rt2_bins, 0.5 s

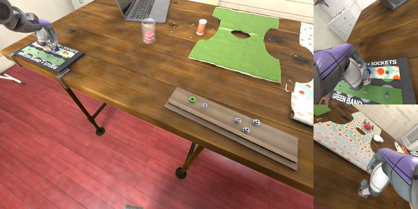R 297 -551 81, 0 -1 -100, 93 -36 0, 19, tips 17 23 106, 17 71 108, 6 43 74, -10 40 66. L 596 501 24, 3 1 -100, -97 -26 -3, 0, tips 18 -37 106, 19 -52 108, 7 -44 74, -10 -40 66. Base. Head 11 55. Camera 182 14 356, 56 11 -82, 20 -98 0

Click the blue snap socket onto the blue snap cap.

0 128 128 128 128 128 128 204 128 128 128 128 128 128 128 128 128 128 128 128 127 128 122 128 128 128 255 128 124 128 128 129 128 128 128 128 128 128 128 128 128 128 128 128
